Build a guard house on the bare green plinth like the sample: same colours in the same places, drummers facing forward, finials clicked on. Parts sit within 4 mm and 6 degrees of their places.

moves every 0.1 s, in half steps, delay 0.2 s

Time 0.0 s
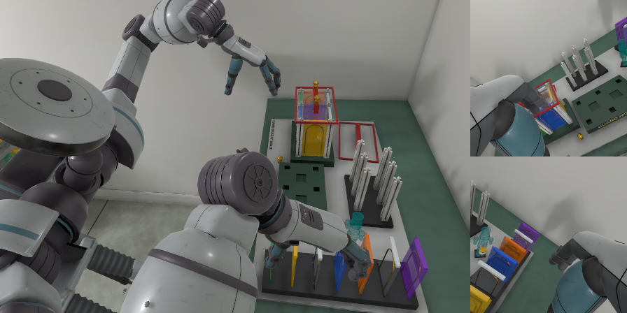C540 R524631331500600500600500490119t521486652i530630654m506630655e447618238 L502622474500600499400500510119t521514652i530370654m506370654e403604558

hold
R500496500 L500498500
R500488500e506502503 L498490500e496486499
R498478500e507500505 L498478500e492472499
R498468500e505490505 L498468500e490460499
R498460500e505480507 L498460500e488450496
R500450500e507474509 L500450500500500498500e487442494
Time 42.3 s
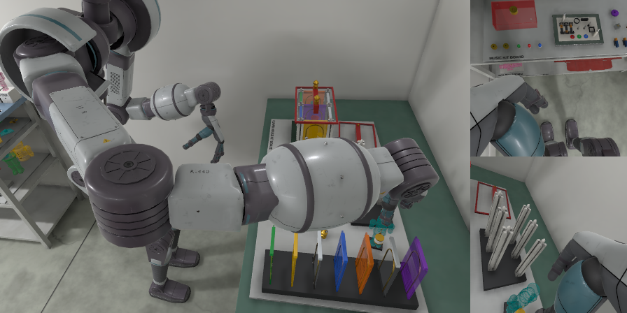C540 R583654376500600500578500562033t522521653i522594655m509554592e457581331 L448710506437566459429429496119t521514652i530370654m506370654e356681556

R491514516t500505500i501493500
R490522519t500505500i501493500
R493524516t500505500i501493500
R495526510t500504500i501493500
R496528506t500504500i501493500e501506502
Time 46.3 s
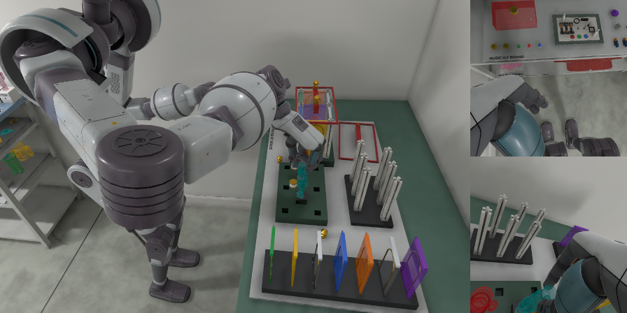C540 R535652417500600500577500436008t522535653i524573655m509555579e462575334 L448710506437566459429429496119t521514652i530370654m506370654e356681556

R504504499499504503500
R506508500497508503500
R507510502497508503500
R504510500
R500510500
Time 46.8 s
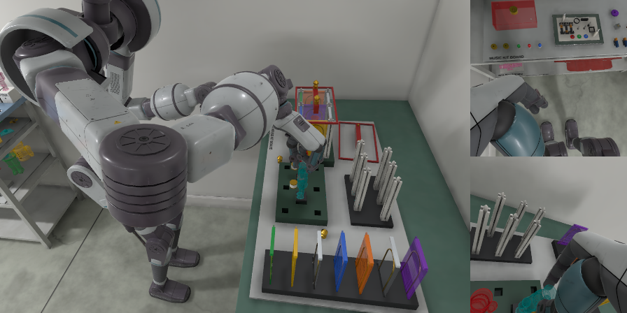C540 R536653417498600499575501434008t522535653i524573655m509555579e463575336 L448710505437566459429429496119t521514652i530370654m506370654e356681556

R498512501
R500512500
R500512500
R500510500
R500506500
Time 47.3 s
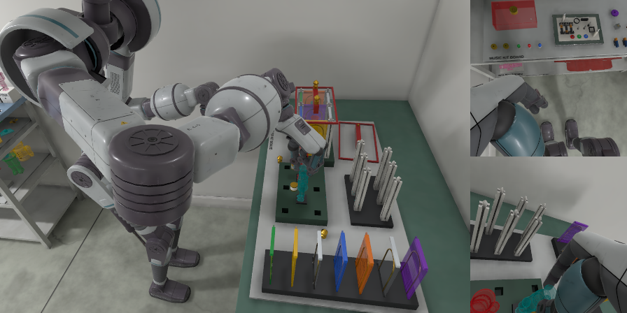C540 R537656417497600499574501433008t522535653i524573655m509555579e465577337 L448710506437566459429429496119t521514652i530370654m506370654e356681556

hold
R500500500
hold
hold
hold
hold
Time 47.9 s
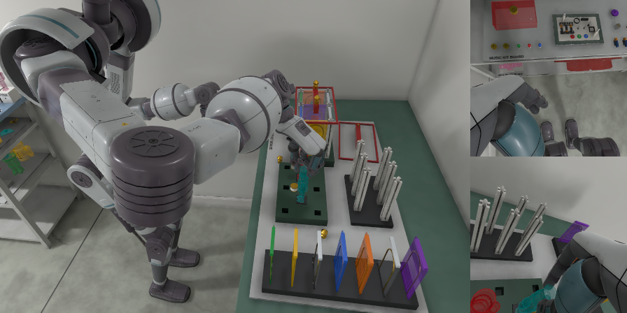C540 R537657417497600499574501433008t521535653i524573655m509555579e465577337 L448710506437566459429429496119t521514652i530370654m506370654e356681556

hold
R500500500t502507499i501493498
R500498500t500501500i500499500
Rt500499500i500501500
hold
Rt500499500i500500499
Ri500501500
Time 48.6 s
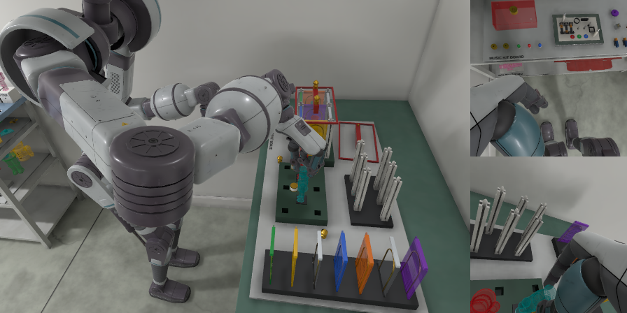C540 R537656417497600499574501433011t521534653i524575655m509555579e465577337 L448710506437566459429429496119t521514652i530370654m506370654e356681556

R500498500t500496500i499504500
R500494500t500492500i498512500m500500502
R500478500t500490500i498514500m500499509
R500460500t500491500i498512500m500501509
R507448497500496500500t500495500m500500508
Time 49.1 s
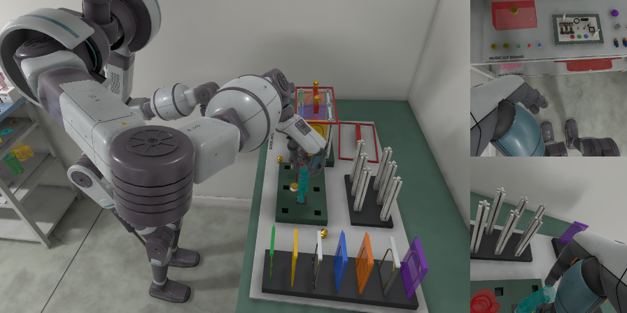C540 R537655417497600499574501433021t521528653i523583655m509555580e464577337 L448710506437566459429429496119t521514652i530370654m506370654e356681556

R519448493500490500500t500499500m500500506e490470491
R551462483500480500500t500502500m500500503e488474490
R584478472501470497500m500500502e488484492
R602484465500466496500m500500502e488492492
R603488462500466496500e494496496
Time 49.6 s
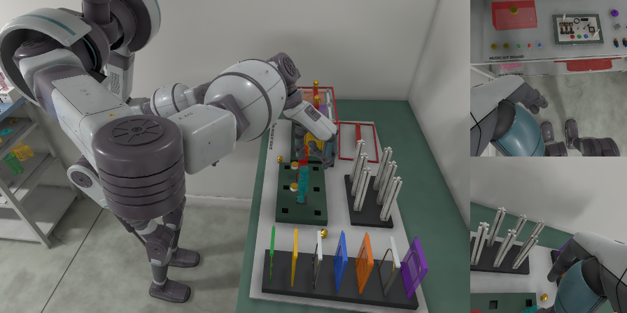C540 R544644415498600498581501441030t521522653i522592655m509555591e463571335 L448710506437566458429429496119t521514652i530370654m506370654e356681556

R603484462502466495500e497496497
R596488465502468495500
R575498473502474495500
R550512481502480495500
R526514490
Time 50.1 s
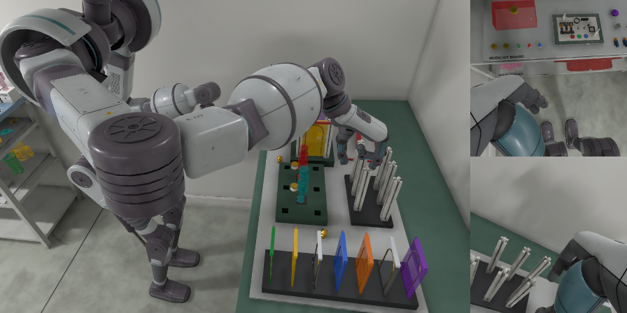C540 R570640406500600498595499468029t521523653i522592655m509555593e462570335 L448710506437566459429429496119t521514652i530370654m506370654e356682556

R509506495501496497500
hold
R498502501
L500500500
hold
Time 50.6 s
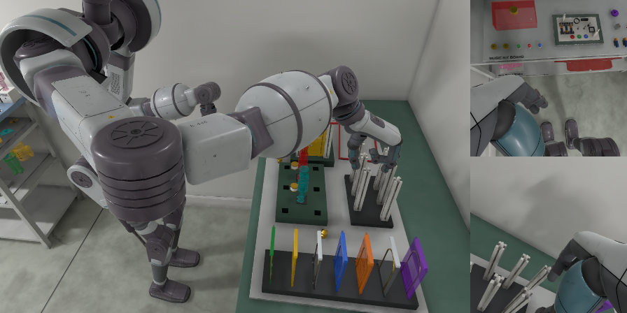C540 R575642404502600499597498474029t521523653i522592655m509555593e462571335 L448710506437566459429429496119t521514652i530370654m506370654e356682556

R501502502t500502500i500497500
R503510514t500505500i501494500e510498509
R506518528i501493500e519502516
R508530527t500504500i501494500e520510518
R505544519t500504500i501494500
R505544507t500504500i501494500
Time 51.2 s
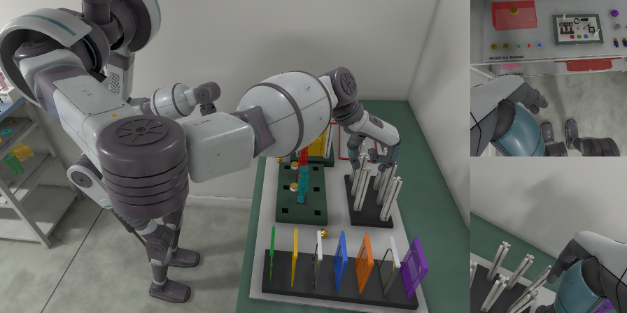C540 R576644407502600500597498474023t521527653i522587655m509555593e464572336 L448710505437566459429429496119t521514652i530370654m506370654e356682556

R501544502t500504500i500494500
R499524498t500504500i500494500
R498510501t500505500i501494500
Rt500505500i501494500
Rt500505500i501494500
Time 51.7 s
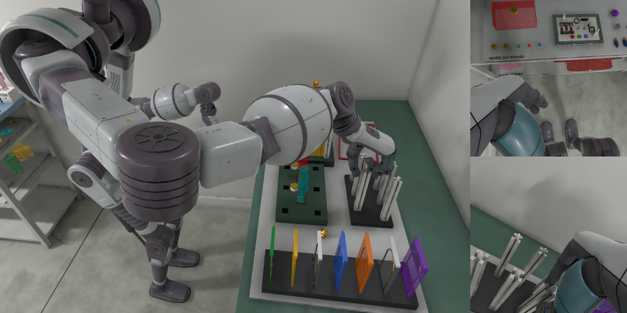C540 R577654409502600499597498474013t522533653i523578655m509555593e466577338 L448710505437566459429429496119t521514652i530370654m506370654e356681556

Rt500505500i501494500
Rt500503499i500496499
Rt500508498i501491497m500500497
R500496500t501514496i502486495m500499496
R500478500t501516495i502485494m500499496
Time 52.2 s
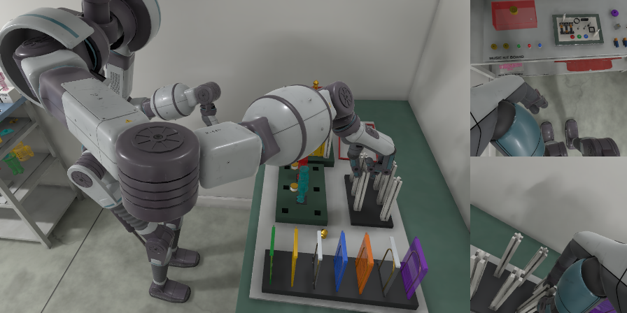C540 R577654409502600499597498474006t522537654i524572656m509555593e466577338 L448710506437566459429429496119t521514652i530370654m506370654e356681556

R500456500t502517495i503484494m500500496e499476496
R500434500m500500496e497464497
R500420500t502516496m500500496e494460496
R500402500m500500496e495454498
R497400499e495454498
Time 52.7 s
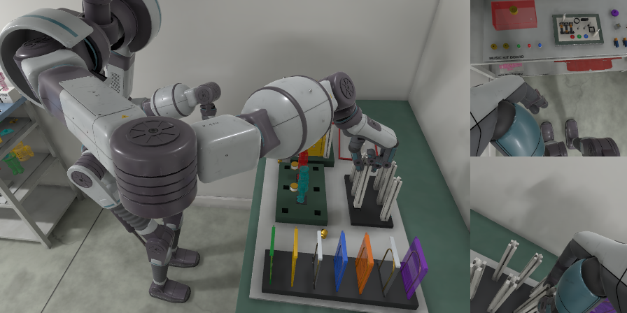C540 R577647409502600499597498474003t521539653i525571655m509554587e466573338 L448710506437566459429429496119t521514652i530370654m506370654e356682556

R491394499m500500496e490454495
R478398498e481456490
R444432498m500501497e465470477
R413468497e450484464
R395494495e440496456
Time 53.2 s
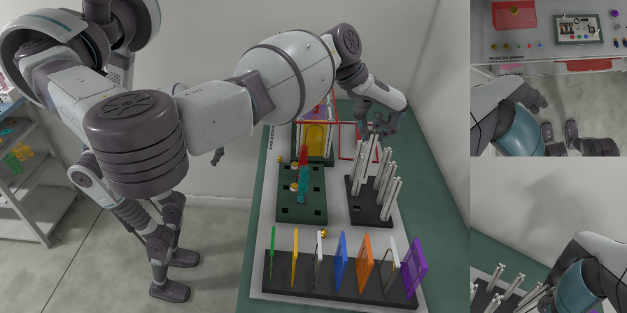C540 R575620409502600500597498474003t521539653i525571655m509554581e463561336 L448710506437566458429429496119t521514652i530370654m506370654e356681556

R393504494e439502457
R391512495e437506460
R391510495e436506462
R392512497e438508466
R395520495e438512468
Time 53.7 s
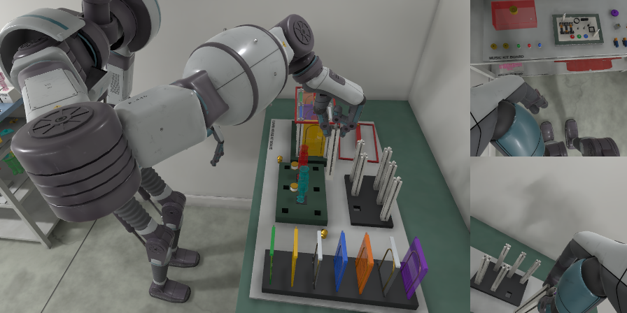C540 R549617408503600499597497474004t521539653i525571655m509555579e447560325 L448710505437566458429429496119t521514652i530370654m506370654e356681556

R413544497e453522477
R437576496e468532484
R468596500e488538492
R491598499e502538499
R501584502e510534503
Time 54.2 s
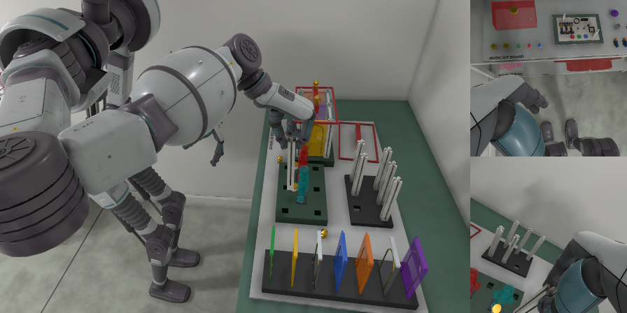C540 R524626407503600499597497474004t521539653i525571655m509555579e433565318 L448710506437566458429429496119t521514652i530370654m506370654e356681556

R500562500e504524500
R498534501
R498510501500500500500
hold
hold
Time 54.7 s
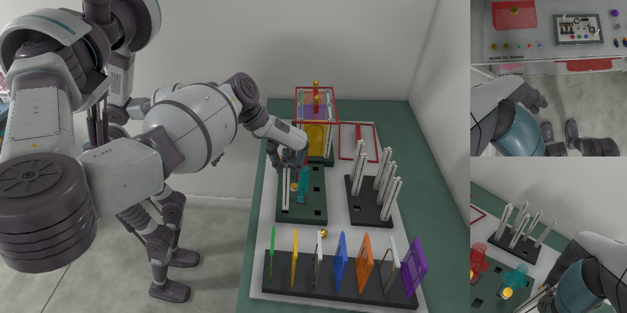C540 R523645407502600499597498474004t521539653i525571655m509555579e434572318 L448710506437566459429429496119t521514652i530370654m506370654e356682556

hold
R500502500
R500506500500502500500t503516496m500501499
R500510500500504500500
R500512500
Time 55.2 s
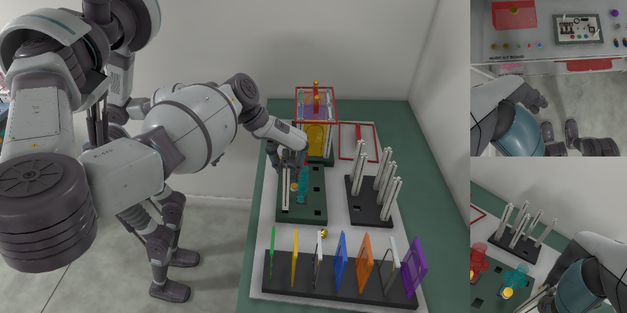C540 R523645407502600499597498474004t521539653i525571655m509555579e434572318 L448710506437566459429429496119t521514652i530370654m506370654e356681556

R500512500
R500512500
R500512500
R500516500
R502500499
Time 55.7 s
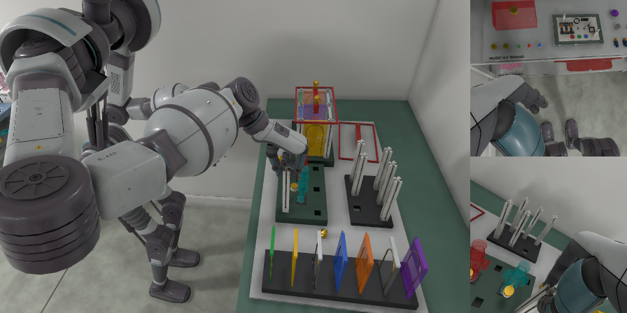C540 R523648407502600499596498473004t522539653i525571655m509556579e435573318 L448710506437566459429429496119t521514652i530370654m506370654e356681556

hold
hold
R500500500
hold
hold
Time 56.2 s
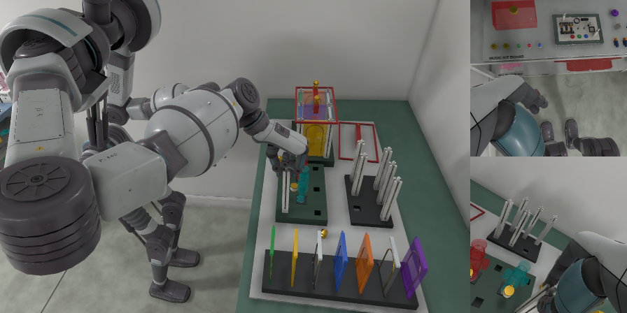C540 R523648407501600499596499473004t522538653i525570655m509556579e435574318 L448710506437566459429429496119t521514652i530370654m506370654e356682556

hold
R500500500500498500500
R500500500500496500500
R499504498
R499508498
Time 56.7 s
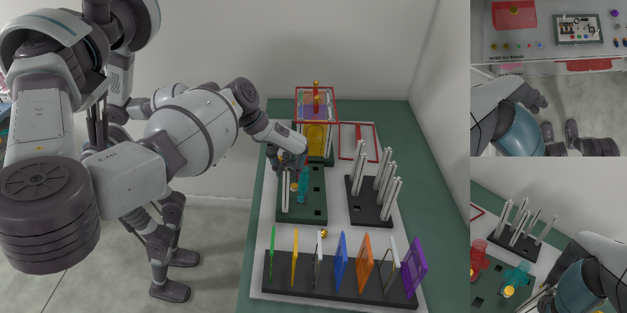C540 R523648407502600499596498473004t522538653i525570655m509556579e435574318 L448710506437566459429429496119t521514652i530370654m506370654e356682556

R500512500
R500512500
R500512500
R500512500
R500512500
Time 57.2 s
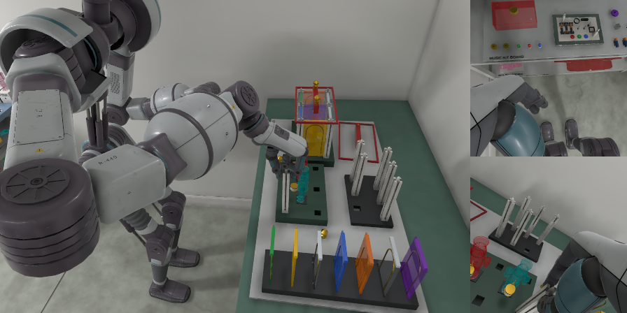C540 R523650407502600499597498474004t522538653i525570655m509556579e434575318 L448710506437566459429429496119t521514652i530370654m506370654e356682556

R500510500
R501510502
hold
Rt504517495i502485495
hold
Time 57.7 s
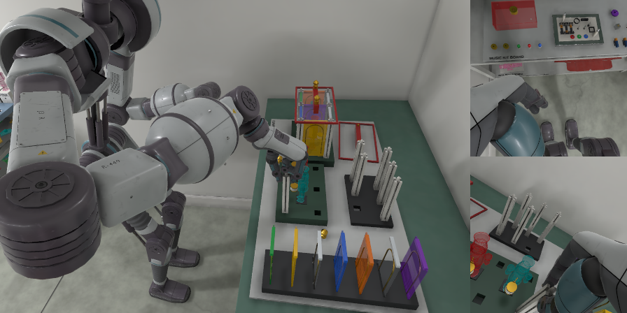C540 R523653407502600499597498474004t522538653i525570655m509556579e435576318 L448710506437566459429429496119t521514652i530370654m506370654e356681556

hold
Rt502511497i501489497
R499502498t501503499i501497499
Rt500499500i501500500
Ri500501500
